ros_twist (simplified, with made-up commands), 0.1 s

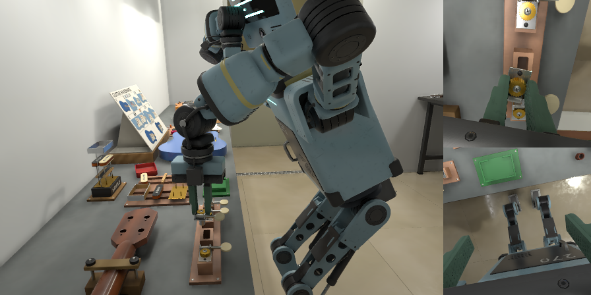R 298 16 339, 0 0 -100, 0 -100 0, 110. L 407 401 101, 0 0 -100, -98 20 0, 19. Base. Camera 376 1026 430, -3 -96 -28, -100 4 -4

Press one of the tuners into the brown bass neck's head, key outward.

right_twist: {linear: {x: 0.000, y: 0.000, z: 0.000}, angular: {x: 0.00, y: 0.00, z: 0.00}}
right_gripper: {position: 0.110}
left_twist: {linear: {x: 0.113, y: -0.006, z: 0.002}, angular: {x: -0.01, y: 0.04, z: -1.93}}
left_gripper: {position: 0.000}
cmd_vel: {linear: {x: 0.000, y: 0.000}, angular: {z: 0.00}}
